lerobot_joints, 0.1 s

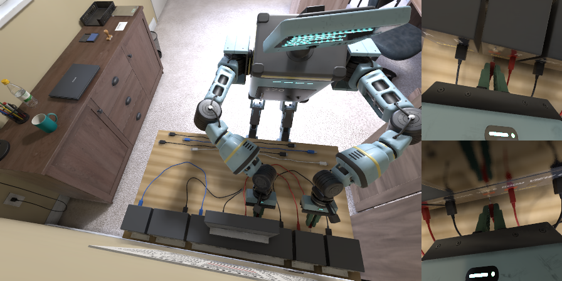R joints 123 17 -109 76 -109 60 -113, 683 -89 62, 48 1 -88, 2 -100 0, 10. L joints 128 20 -116 80 -107 55 -111, 680 118 64, 49 0 -87, 0 -100 0, 10. Torso joints 380. Base. Camera 842 -183 932, -48 -15 -86, -16 98 -8
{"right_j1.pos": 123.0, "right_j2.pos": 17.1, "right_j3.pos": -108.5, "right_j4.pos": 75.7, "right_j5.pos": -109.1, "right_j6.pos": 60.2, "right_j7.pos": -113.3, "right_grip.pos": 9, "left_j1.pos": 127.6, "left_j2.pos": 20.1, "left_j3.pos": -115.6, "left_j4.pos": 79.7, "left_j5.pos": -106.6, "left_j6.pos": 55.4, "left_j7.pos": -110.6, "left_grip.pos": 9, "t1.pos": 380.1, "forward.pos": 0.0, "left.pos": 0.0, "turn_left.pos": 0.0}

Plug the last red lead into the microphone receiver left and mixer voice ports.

{"right_j1.pos": 122.6, "right_j2.pos": 16.2, "right_j3.pos": -108.3, "right_j4.pos": 73.2, "right_j5.pos": -108.5, "right_j6.pos": 59.8, "right_j7.pos": -114.9, "right_grip.pos": 0, "left_j1.pos": 127.1, "left_j2.pos": 19.4, "left_j3.pos": -115.3, "left_j4.pos": 77.6, "left_j5.pos": -106.0, "left_j6.pos": 55.2, "left_j7.pos": -112.1, "left_grip.pos": 0, "t1.pos": 380.1, "forward.pos": 0.0, "left.pos": 0.0, "turn_left.pos": 0.0}
